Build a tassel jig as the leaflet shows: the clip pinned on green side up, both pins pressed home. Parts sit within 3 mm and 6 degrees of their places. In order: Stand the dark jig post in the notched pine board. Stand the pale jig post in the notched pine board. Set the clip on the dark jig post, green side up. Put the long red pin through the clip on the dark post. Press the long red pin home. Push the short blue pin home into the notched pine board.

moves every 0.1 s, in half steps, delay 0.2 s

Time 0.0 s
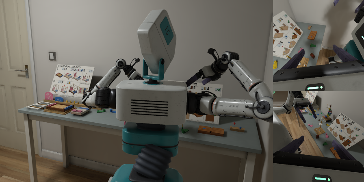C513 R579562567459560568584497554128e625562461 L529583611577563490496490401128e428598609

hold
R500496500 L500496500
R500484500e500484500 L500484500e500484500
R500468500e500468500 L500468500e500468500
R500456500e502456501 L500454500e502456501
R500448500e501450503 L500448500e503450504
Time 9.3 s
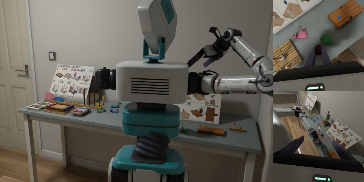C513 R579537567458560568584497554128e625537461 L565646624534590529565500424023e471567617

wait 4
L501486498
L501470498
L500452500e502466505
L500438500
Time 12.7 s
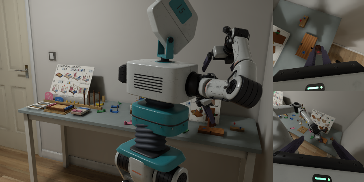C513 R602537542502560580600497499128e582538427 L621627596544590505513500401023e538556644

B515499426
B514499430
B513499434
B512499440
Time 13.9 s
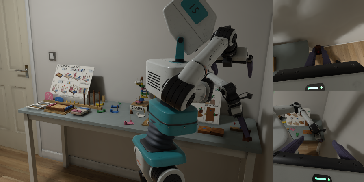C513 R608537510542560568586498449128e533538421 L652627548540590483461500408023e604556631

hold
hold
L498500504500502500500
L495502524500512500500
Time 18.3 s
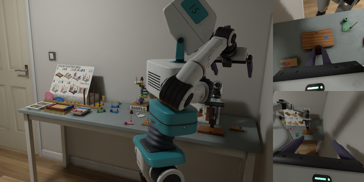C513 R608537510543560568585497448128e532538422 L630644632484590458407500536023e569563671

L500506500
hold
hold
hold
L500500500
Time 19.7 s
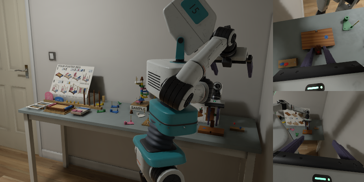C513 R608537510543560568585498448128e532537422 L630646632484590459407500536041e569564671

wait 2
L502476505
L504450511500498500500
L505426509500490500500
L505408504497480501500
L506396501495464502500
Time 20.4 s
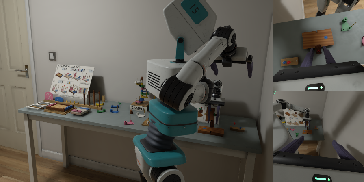C513 R608537510543560568585498448128e532537422 L630640634484590459407500536041e569562672

L506390496492452503500
L505392494490446502500
Re500500500 L506396492491444500500e441464521
L505400494491444500500e441466516
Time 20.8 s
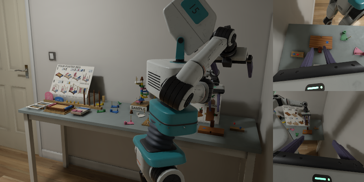C513 R608537510543560568586498448128e532538422 L632615634497588452400500506041e557553678

L507406494489446499500e443474513
L506414496490450498500
L505424498495458497500
L505436498495466497500
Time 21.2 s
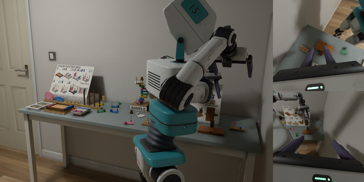C513 R608537510543560568586498448128e532538422 L633596632517585450405500469041e548547680

L503450499495472497500
L503466499496480498500
L503478499498488499500
L502490501
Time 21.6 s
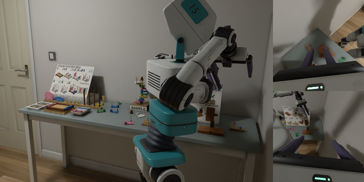C513 R608537510543560568586498448128e532538422 L634582632532582453417501444041e541545681

hold
hold
hold
B499500497
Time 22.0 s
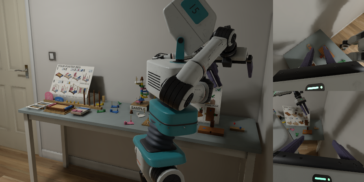C513 R608537510543560568585498448128e532538422 L634578632535582454421500439041e540544681

B494500489
B488500478
B482501466
L499498497 B477501455
R498500499 B472501446
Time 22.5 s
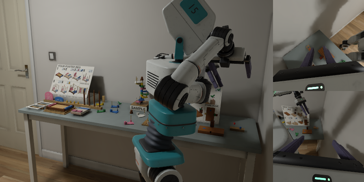C513 R604537507545560566584498445128e526537421 L635579628533582453418500442041e542544680

L501500498 B468502438
B465502431
L498500499500500500500 B463502427
R498500499 B461503425
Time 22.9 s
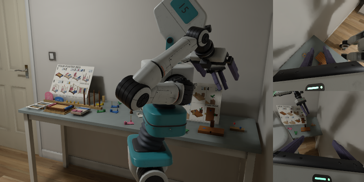C513 R586537494555560558574498433128e495538422 L636579609525582448410500456041e553544675

B461503424
B461503425
B463503428
R502500501 B466502433
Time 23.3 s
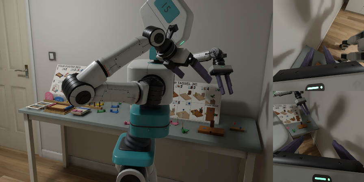C513 R556537481567560544556498418128e452538432 L631579581513582444402500478041e567544665

B470502440
L502500501 B474501449
B478501458
B484500468
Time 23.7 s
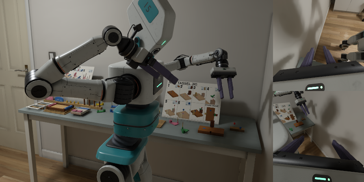C513 R528537476575560529538497408128e416538449 L622579558501582442400500499041e576544653

L501500503 B490500480
R504500500 B495500492
L504502502 B496500504
B491500517
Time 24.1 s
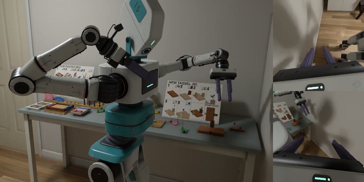C513 R514537475577560521528497404128e399538461 L616578548495582443400500509041e580544647

B484500530
R496500503 L496498505 B476499541
B470498551
R499500502 B465498560
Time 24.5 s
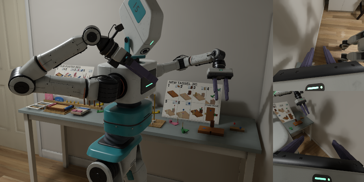C513 R515537478576560525533498406128e400537458 L613579556498582443400500504041e571544653

B461498567
L499500502 B458498572
L499498502500498500500 B457497575
B457497575
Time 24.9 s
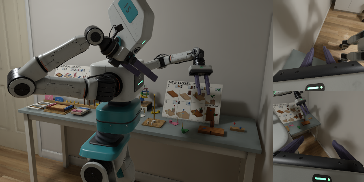C513 R512537490570560538549498413128e403537449 L595579584508582443401500486041e537544672

R501500498 B459497572
B461497568
L501502498 B465498562
B470498554
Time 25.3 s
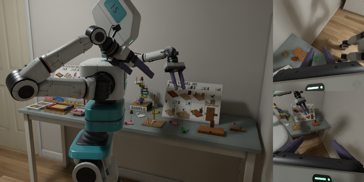C513 R506537504560560553568498426128e409537439 L565578614521582446407500463041e488544687

B475499543
B481499532
R501500498 L501500498 B489500520
B496500509
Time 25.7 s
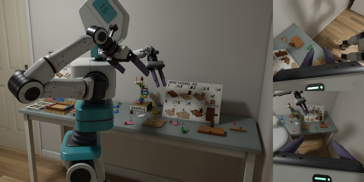C513 R500537512550560562579497439128e415537433 L540579631530582451415500448041e452544690

L505502498
hold
L500500500500502500500
R498500499
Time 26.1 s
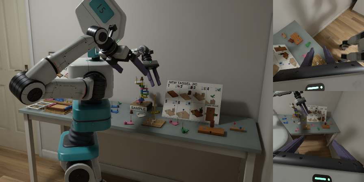C513 R499537514548560564581497442128e417537431 L534579634532582452417500445041e444544690

L500500500
hold
hold
L485486522500486500500
L470470545500472500511
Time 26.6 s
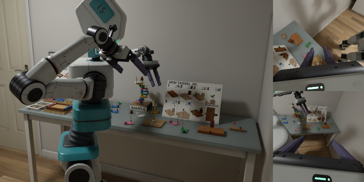C513 R499537514548560564581497442128e417538431 L534579634531582452416500446041e444544690

L454462569500460500500
L442466585500452500500
L435478595500448500500
L432490601499450502500
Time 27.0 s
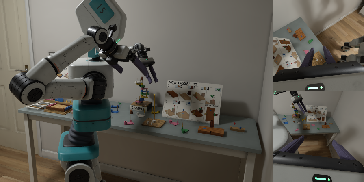C513 R498537514548560564581498442128e417538431 L526572645542582460431500427052e428546691

L430498602499452502500
L428504601499454502500
L428508601500454500500e421532471
L430510602502454501500e430532471
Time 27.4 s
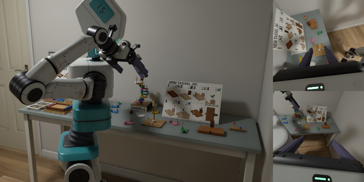C513 R498537514548560564581498442128e417538431 L513570665553581476459500409052e411550689

L428514601501454503500e439526469
L427518603501454503500e440526467
L428520601500454500500e446520465
L426522600499454502500e454516467
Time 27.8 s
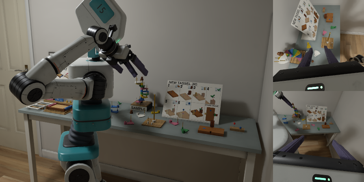C513 R498537514548560564581498442128e417537431 L497572687558581496494499400052e395557682

L426526600501456503500e459512470
L427532598502456501500e462512469
L427532598502456501500e467510471
L426534595500456500500e473506474
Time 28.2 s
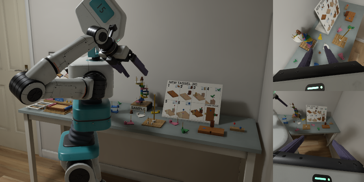C513 R498538514548560564581498442128e417538431 L479579712555582518532499405052e382562673

L426540595500456500500e477506478
L427542594502456501500e484504483
L425544593501456503500e491500491
L428546592500456500500e495500496
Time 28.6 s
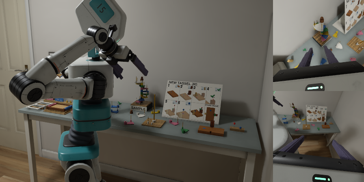C513 R498537514548560564581497442128e417538431 L462587733546582535562499421052e377563668

L428552590500456500500e500502500
L429556588502458501500e505502504
L432562583502458501500e509502509
L436568578502458501500e514500513
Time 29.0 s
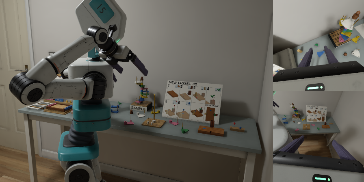C513 R498537514548560564581498442128e417538431 L446598753532582547584499446052e377564668

L441578574502462501500e517504515
L447584565502464501500e524508520
L457586553500468500500e525508518
L467582542500472500500e526506519
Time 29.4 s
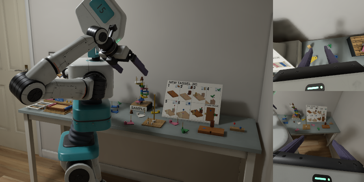C513 R498537514548560564581498442128e417538431 L433611768518582554595499470052e379564670

L476570533502478501500e525510516
L482554525502484501500
L488538516500488500500
L493522510500492500500
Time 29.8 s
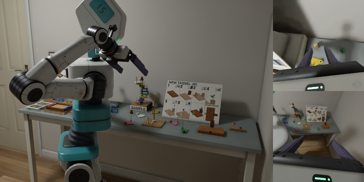C513 R498537514548560564581498442128e417538431 L425629778506582556600500491052e385566675

L497510505
hold
hold
L501500498
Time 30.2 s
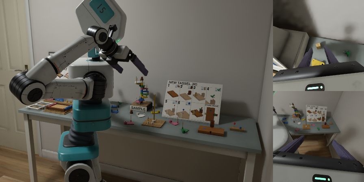C513 R498537514548560564581498442128e417538431 L422635781502582557600500497052e388566676

hold
hold
hold
L501512512500494500500
L500522522500490500500
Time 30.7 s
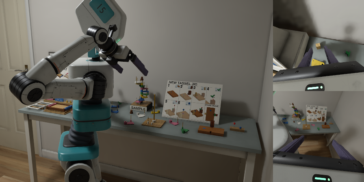C513 R498537514548560564581497442128e417538431 L423635781502582557600500497052e388566676

L502524523502490501500
L500520518502494501500
L499522517
L500528520
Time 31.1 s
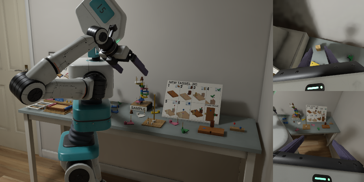C513 R499537514548560564581498442128e417538431 L423640785498582557600500504052e394566680

L500526518
L500516513
hold
hold
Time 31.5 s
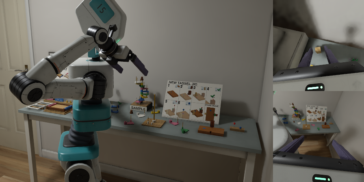C513 R499537514548560564581498442128e417538431 L423645789498582557600500504052e400566683

hold
L500502500500498500460
L500502500500498500460
L500498500500500500460
hold
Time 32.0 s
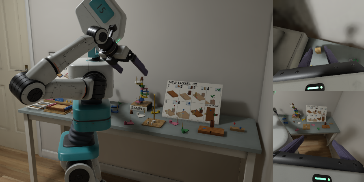C513 R498537514548560564581497442128e417538431 L423645789498582557600500504052e400566683

hold
L500502500500500500467
hold
hold
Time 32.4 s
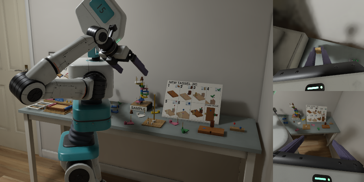C513 R498537514548560564581498442128e417538431 L423645789498582557600500504021e400565683

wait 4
L500486500
L502470496e484500492
L516448481500506500500e463500480
L531430464500512500500e450498474
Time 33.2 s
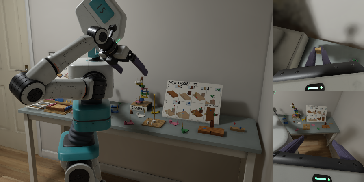C513 R499537514548560564581497442128e417538431 L423643789498582557600500504021e398565683

L545420446500516500500e448496471
L558422434500520500500e454498471
L566430427500520500500e463496476
L572440423500520500500e474500481
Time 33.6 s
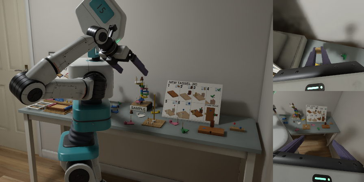C513 R498537514548560564581497442128e417538431 L429630782502582558600500496021e390565678

L576450419498520499500
L579452418498520499500
L582456417498518499500e498496499
L582458417497518501500e505500504
